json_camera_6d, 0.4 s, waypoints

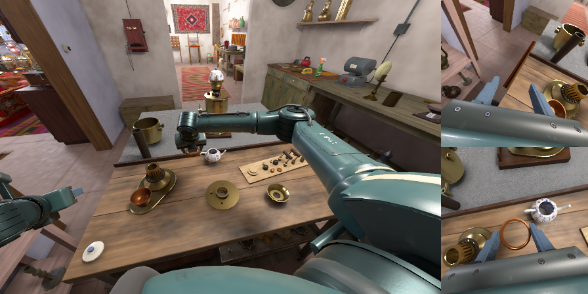R -122 9 642, -11 38 92, 97 -15 18, 62. L -460 146 430, -41 7 91, 85 -33 41, 63. Base. Head -27 38. Camera 550, 0 -79 -62
{"right": {"position": [-0.122, 0.009, 0.642], "rotation": [-0.211, -0.910, 0.356, 0.971, -0.153, 0.185], "gripper": 0.062}, "left": {"position": [-0.460, 0.146, 0.430], "rotation": [-0.326, -0.942, -0.078, 0.851, -0.328, 0.410], "gripper": 0.063}, "base": [0.000, 0.000, 0.000], "head": [-0.468, 0.665]}

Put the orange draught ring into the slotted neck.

{"right": {"position": [-0.273, 0.047, 0.595], "rotation": [-0.438, -0.853, 0.283, 0.863, -0.310, 0.399], "gripper": 0.052}, "left": {"position": [-0.460, 0.146, 0.430], "rotation": [-0.327, -0.942, -0.077, 0.851, -0.329, 0.410], "gripper": 0.063}, "base": [0.000, 0.000, 0.001], "head": [-0.467, 0.665]}
